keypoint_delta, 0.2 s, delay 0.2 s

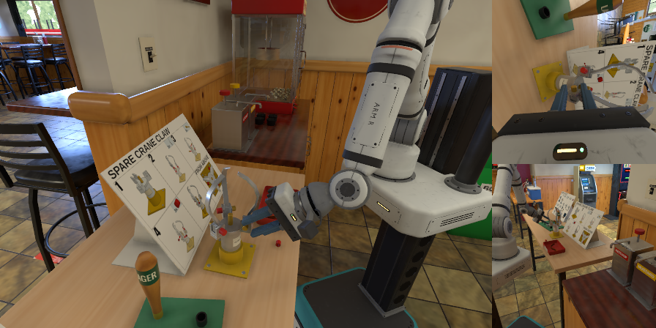R 18 387 443, -79 58 19, -56 -82 14, 25. Base. Camera 1423, 1 46 89, 100 -1 0

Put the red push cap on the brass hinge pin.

R528476508526522495517530498 B500500500
